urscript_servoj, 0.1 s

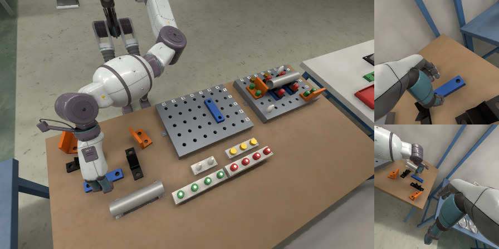R joints 96 89 -32 131 -95 87 -139, 542 -404 316, 0 0 -100, 100 0 0, 119, tips 21 -14 152, 30 130 154, 6 130 155. L joints 110 0 -73 61 40 -79 59, 934 -197 71, -1 0 -100, -100 -1 1, 54, tips 21 -21 153, 34 -95 155, 9 -95 154. Torso joints 351. Base. Camera 1169 -41 674, -45 27 -85, 38 92 9
servoj([1.6736, 1.5491, -0.5525, 2.2833, -1.6504, 1.5126, -2.4176]) # right
rq_move(0) # right
set_thumb([0.021, -0.014, 0.152]) # right
set_index([0.030, 0.130, 0.154]) # right
set_middle([0.006, 0.130, 0.155]) # right
servoj([1.9243, -0.0029, -1.2715, 1.0594, 0.6926, -1.3760, 1.0308]) # left
rq_move(139) # left
set_thumb([0.021, -0.021, 0.153]) # left
set_index([0.034, -0.095, 0.155]) # left
set_middle([0.009, -0.095, 0.154]) # left
set_torso([0.351])
set_base([0.000, 0.000, 0.0000])

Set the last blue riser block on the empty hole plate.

servoj([1.6745, 1.5506, -0.5514, 2.2830, -1.6482, 1.5101, -2.4178]) # right
servoj([1.9365, -0.0450, -1.3324, 0.9987, 0.6908, -1.3520, 1.1074]) # left
rq_move(138) # left
set_thumb([0.021, -0.020, 0.153]) # left
